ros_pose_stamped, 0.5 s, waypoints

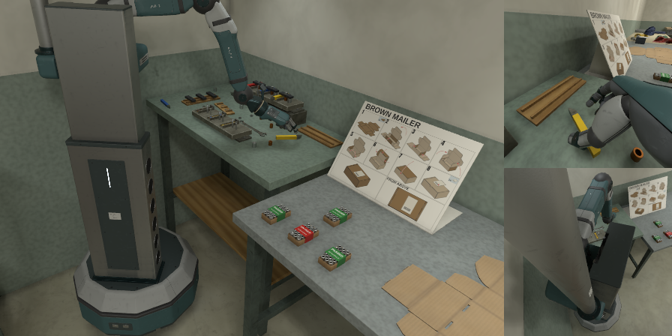R 88 -657 897, 47 -43 -77, -65 -76 3, 38, tips 16 10 125, 15 83 126, 6 43 74. Base. Camera -1365 -533 1536, 87 1 -50, 3 -100 4
pose: {position: {x: 0.0885, y: -0.6573, z: 0.8973}, orientation: {x: 0.884, y: -0.318, z: 0.316, w: 0.132}}
gripper: {position: 0.0378}
thumb: {thumb_x: 0.0156, thumb_y: 0.0104, thumb_z: 0.1245}
index: {index_x: 0.0152, index_y: 0.0829, index_z: 0.1255}
middle: {middle_x: 0.0063, middle_y: 0.0435, middle_z: 0.0744}
base: {forward: 0.0000, left: 0.0000, turn_left: 0.000}

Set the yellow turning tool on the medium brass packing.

pose: {position: {x: 0.0885, y: -0.6578, z: 0.8712}, orientation: {x: 0.885, y: -0.316, z: 0.314, w: 0.132}}
gripper: {position: 0.0257}
thumb: {thumb_x: 0.0156, thumb_y: 0.0183, thumb_z: 0.1245}
index: {index_x: 0.0152, index_y: 0.0728, index_z: 0.1255}
middle: {middle_x: 0.0063, middle_y: 0.0433, middle_z: 0.0741}
